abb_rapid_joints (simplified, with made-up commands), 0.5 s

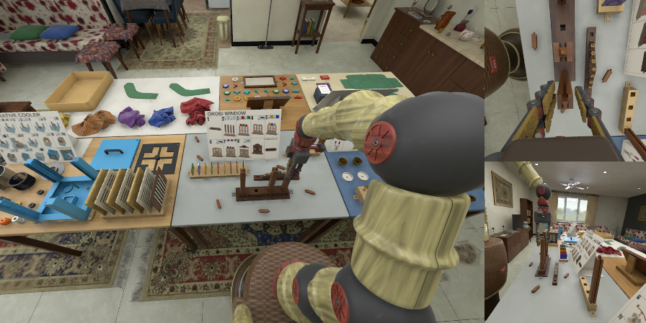R joints 3 -2 33 107 1 43 -98, 449 -20 216, 1 1 -100, 100 7 1, 36. Torso joints 230. Base. Camera 1 194 915, 58 1 -81, 1 -100 0
MoveAbsJ [3.1,-2.3,32.9,107.3,0.7,43.2,-97.6], v10, fine, tool0;
g_MoveTo 36.3;
Set_torso [229.8];
Set_base [0.0,0.0,0.0];

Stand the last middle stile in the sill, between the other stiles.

MoveAbsJ [3.2,-4.2,30.7,107.1,0.7,47.4,-97.5], v80, fine, tool0;
Set_base [0.0,0.1,0.0];
